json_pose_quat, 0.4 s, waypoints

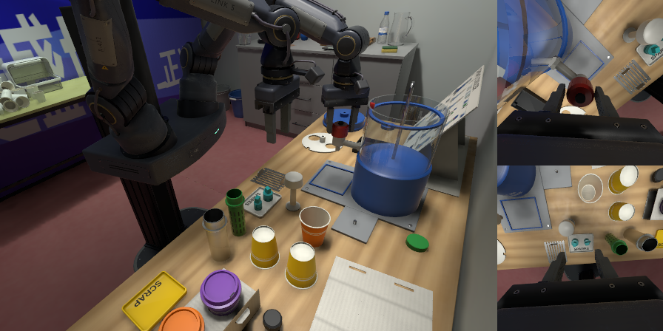R 465 -141 253, 0 0 -100, -26 -97 0, 50. L 590 48 190, 0 0 -100, -93 -37 0, 51. Base. Camera 632 -691 543, -35 76 -55, 93 37 -7
{"right": {"position": [0.465, -0.141, 0.253], "rotation": [0.000, 0.992, -0.129, -0.001], "gripper": 0.050}, "left": {"position": [0.590, 0.048, 0.190], "rotation": [0.000, 0.826, -0.563, 0.000], "gripper": 0.051}, "base": [0.000, 0.000, 0.000]}

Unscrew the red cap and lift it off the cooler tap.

{"left": {"position": [0.590, 0.049, 0.192], "rotation": [0.000, 0.530, -0.848, -0.001]}}
